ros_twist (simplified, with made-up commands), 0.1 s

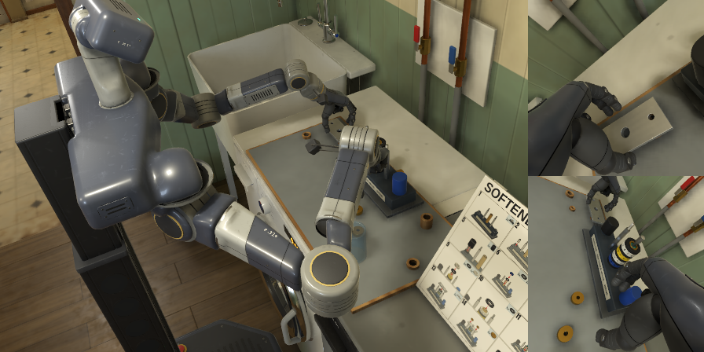R 499 -126 1015, 2 2 -100, 62 78 3, 64, tips 15 7 124, 24 86 125, 7 86 125, -10 41 65, -21 39 59. L 629 247 905, 0 0 -100, -100 -1 0, 62, tips 15 -8 124, 24 -85 126, 7 -85 126, -10 -40 66, -21 -39 60. Base. Camera 44 -940 1839, 20 74 -64, 92 -37 -15

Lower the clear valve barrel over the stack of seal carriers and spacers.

right_twist: {linear: {x: -0.151, y: -0.163, z: -0.071}, angular: {x: -0.07, y: 0.05, z: 0.48}}
right_gripper: {position: 0.064}
right_thumb: {thumb_x: 0.000, thumb_y: 0.000, thumb_z: 0.000}
right_index: {index_x: 0.000, index_y: 0.000, index_z: 0.000}
right_middle: {middle_x: 0.000, middle_y: 0.000, middle_z: 0.000}
right_ring: {ring_x: 0.000, ring_y: 0.000, ring_z: 0.000}
right_little: {little_x: 0.000, little_y: 0.000, little_z: 0.000}
left_twist: {linear: {x: 0.000, y: 0.000, z: 0.000}, angular: {x: 0.00, y: 0.00, z: 0.00}}
left_gripper: {position: 0.062}
left_thumb: {thumb_x: 0.000, thumb_y: 0.000, thumb_z: 0.000}
left_index: {index_x: 0.000, index_y: 0.000, index_z: 0.000}
left_middle: {middle_x: 0.000, middle_y: 0.000, middle_z: 0.000}
left_ring: {ring_x: 0.000, ring_y: 0.000, ring_z: 0.000}
left_little: {little_x: 0.000, little_y: 0.000, little_z: 0.000}
cmd_vel: {linear: {x: 0.000, y: 0.000}, angular: {z: 0.00}}
